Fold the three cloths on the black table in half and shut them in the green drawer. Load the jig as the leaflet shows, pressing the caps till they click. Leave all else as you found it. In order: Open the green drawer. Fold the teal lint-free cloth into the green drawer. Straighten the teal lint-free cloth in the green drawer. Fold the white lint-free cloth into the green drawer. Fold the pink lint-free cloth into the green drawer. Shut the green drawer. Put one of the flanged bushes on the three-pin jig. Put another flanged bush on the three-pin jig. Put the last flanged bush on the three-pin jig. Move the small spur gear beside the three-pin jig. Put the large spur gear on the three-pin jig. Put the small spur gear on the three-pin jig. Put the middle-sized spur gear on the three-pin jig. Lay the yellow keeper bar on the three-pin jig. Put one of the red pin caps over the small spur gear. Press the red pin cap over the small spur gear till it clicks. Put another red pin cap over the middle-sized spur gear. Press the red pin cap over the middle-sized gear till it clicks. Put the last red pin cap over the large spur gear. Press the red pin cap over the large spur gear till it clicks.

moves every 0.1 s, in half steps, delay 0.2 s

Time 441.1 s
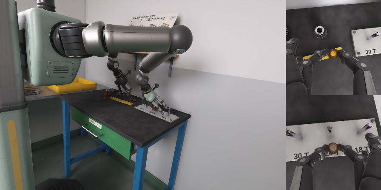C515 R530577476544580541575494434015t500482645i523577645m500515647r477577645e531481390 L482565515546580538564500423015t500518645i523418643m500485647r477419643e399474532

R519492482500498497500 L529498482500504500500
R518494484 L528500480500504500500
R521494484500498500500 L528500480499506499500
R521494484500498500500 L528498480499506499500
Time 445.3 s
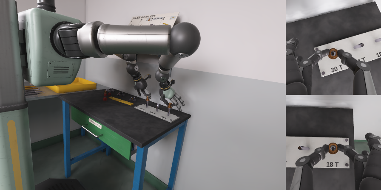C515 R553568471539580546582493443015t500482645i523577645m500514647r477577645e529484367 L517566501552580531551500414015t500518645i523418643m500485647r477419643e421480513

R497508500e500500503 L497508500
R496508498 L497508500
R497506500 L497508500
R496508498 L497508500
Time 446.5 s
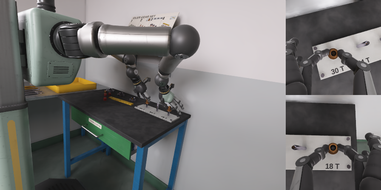C515 R553574471539580546582493443015t500482645i523577645m500514647r477577645e530485368 L517573501552580531551501414015t500518645i523418643m500485647r477419643e422484513

R497506500 L497508500
R497508500 L497508500
R499508499 L497508500
R499508499 L497508500
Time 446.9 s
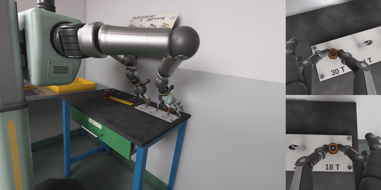C515 R553576471539580546582493443015t500482645i523577645m500514647r477577645e530486369 L517575501552580531551501414015t500518645i523418643m500485647r477419643e422485513

R497508500 L497508500
R497508500 L497508500
R497508500 L497508500
R497508500 L497508500
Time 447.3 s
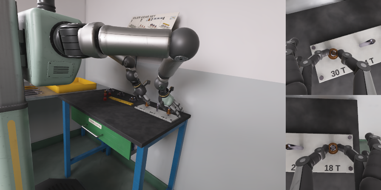C515 R553579471539580546582493443015t500482645i523577645m500514647r477577645e530487369 L517577501552580531551501414015t500518645i523418643m500485647r477419643e422487513

R497506500 L497508500
R497506500 L497506500
L497502500
hold
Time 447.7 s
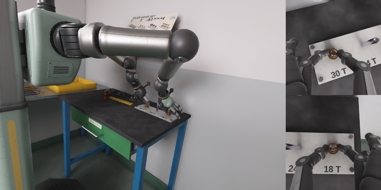C515 R553581471539580546582493443015t500482645i523577645m500514647r477577645e530488370 L517580501552580531551500414015t500518645i523418643m500485647r477419643e422488513

hold
Rt500503499m500495498 Lt500497499m500504499
Rt500499500m500499500 Lt500499500m500501500
Rm500501500 Lt500501500m500499500
Rt500499500 Lt500501500
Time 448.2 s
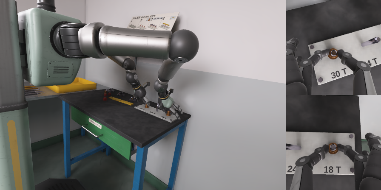C515 R553582471539580546582493443016t500482645i523577645m500515647r477577645e530488370 L517580501552580531551500414016t500518645i523418643m500485647r477419643e422488513

R497498500t500499500m500501500 Lt500501500m500499500
Rt500499500i500502499m500501500r500502499 Lt500502500m500499500
Rt500495500i500503499m500506500r500503499 Lt500505500i500499499m500495500r500499499
Rt500492500i500512494m500509500r500512493 Lt500509500i500490495m500492500r500490495
Rt500491500i500514492m500510499r500514492 Li500485491m500491500r500488493
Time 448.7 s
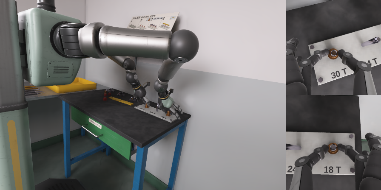C515 R553582471539580546582493443019t500480645i523578645m500517647r477578645e530488370 L517580501552580531551501414020t500520645i523418643m500483647r477419643e422488513

Rt500494500i500516490r500514492 Lr500484490
Rt500497500i500515490r500511493 Li500489492r500488491
Ri500511492r500509493 Li500492494r500492494
Rr500508494 Lr500495496
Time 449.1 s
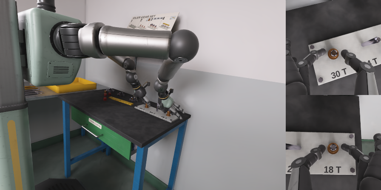C515 R553582471539580546582493443037t500472645i523593636m500526646r477593637e530488370 L517580501552580531551501414036t500528645i523405635m500474647r477405635e422488513

Ri500502498r500506495 Li500497497
Ri500503497
hold
hold
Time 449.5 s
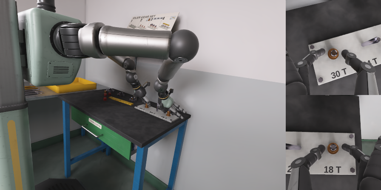C515 R553582471539580546582493443038t500471645i523599632m500527646r477602630e530488370 L517580501552580531551501414038t500528645i523399630m500473647r477398630e422488513

hold
R494492497 L490490495
R492486491 L483480491
R487478485503500500500 L475470488499502499500
R485472481 L467464487
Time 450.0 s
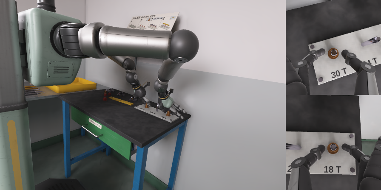C515 R553581470539580546582493443038t500471645i523600632m500527646r477602629e530488369 L517580500552580531551501414038t500528645i523398629m500473647r477398629e422488513

R485470481500498500500 L454464494500498500500
R487472480 L443466500501496501500
R488472478500498500500 L434472511
R490474477501496501500 L431476522501496501500
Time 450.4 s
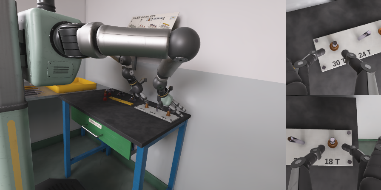C515 R550576467539580547582494443038t500471645i523600632m500527646r477602629e529487363 L510573498552580531551500414038t500528645i523398629m500473647r477398629e419483517

R493474474 L432484529
R493476471500496500500 L438490530501496501500
R493476471500496500500 L439496531e459484529
R496478471501496501500 L440498533501498501500
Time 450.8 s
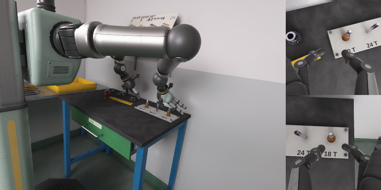C515 R548571461537580548583494445038t500471645i523600632m500527646r477602629e526488355 L496568502551580532552501415038t500528645i523398629m500473647r477398629e410478524

R497482476 L440500535501496501500
R498488483500498500500 L442500537
R499492493 L442500540
R499496499 L442500540501496501500
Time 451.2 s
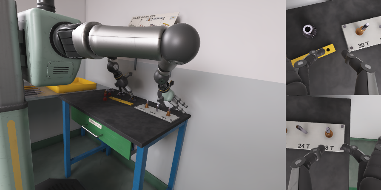C515 R548567455535580549585496447038t500471645i523600632m500527646r477602629e523489347 L483567509550580534555502416038t500528645i523398629m500473647r477398629e401475531

R497498500 L442500540
L442498540500496500500
L440500541
L441500543501498501500
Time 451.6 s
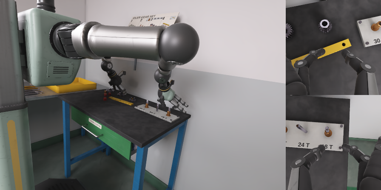C515 R548566455535580550585495448038t500471645i523600632m500527646r477602629e522490346 L470568518548580536556503417038t500528645i523398629m500473647r477398629e388474537

L444500546501496501500
L445500547
L445500547500498500500e426502514
L445500547500498500500
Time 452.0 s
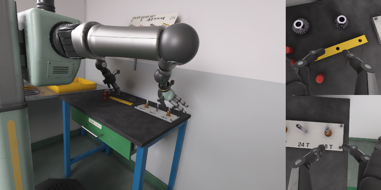C515 R548566455535580550585495448038t500471645i523600632m500527646r477602629e522490346 L458568528547580537558504419038t500528645i523398629m500473647r477398629e373475543

L448500550501496501500
L449502551
L454502550500498500500
L455502549500498500500
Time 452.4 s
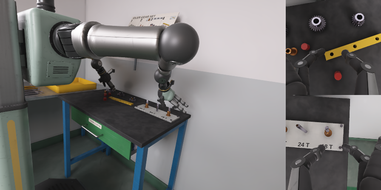C515 R548566455535580550585495448038t500471645i523600632m500527646r477602629e522490345 L446568539546580539560504420038t500528645i523398629m500473647r477398629e356476545

L455506552
L458508552e435512491
L459514553e442514490
L462516553e447516489
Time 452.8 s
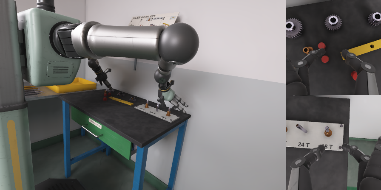C515 R548566455535580550585495448038t500471645i523600632m500527646r477602629e522490345 L437569550545580540561505421038t500528645i523398629m500473647r477398629e340479545

L464516549
L470514544
L477512534
L485508522
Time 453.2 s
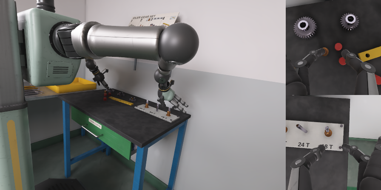C515 R548566455535580550585495448038t500471645i523600632m500527646r477602629e522490346 L428573562545580540561505421038t500528645i523398629m500473647r477398629e328482542

L491502511
hold
hold
hold
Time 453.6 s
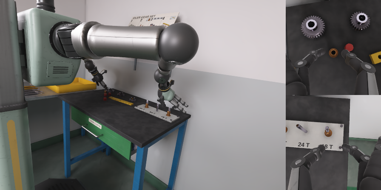C515 R548566455535580549585495448038t500471645i523600632m500527646r477602629e522490346 L425575568545580540561505421038t500528645i523398629m500473647r477398629e324484541

hold
R499498499
R500498497 L501498499
hold
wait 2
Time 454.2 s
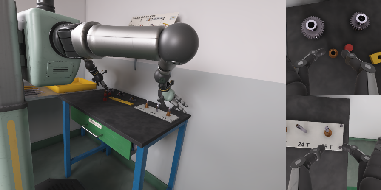C515 R548566454535580549585495448038t500471645i523600632m500527646r477602629e522490345 L425575567545580540561505421038t500528645i523398629m500473647r477398629e324484541

L499500499
L499504499501502499500
L497506500501504499500
L496508501500506500500
L499510501499508499500
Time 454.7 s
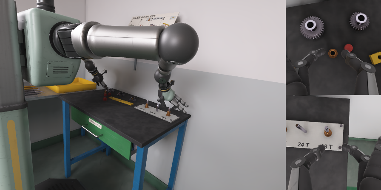C515 R548566454535580549585495448038t500471645i523600632m500527646r477602629e522490345 L425576567545580540560505421038t500528645i523398629m500473647r477398629e324485541

L497514500499508499500
L497516500
L499516499
L499516499501502499500
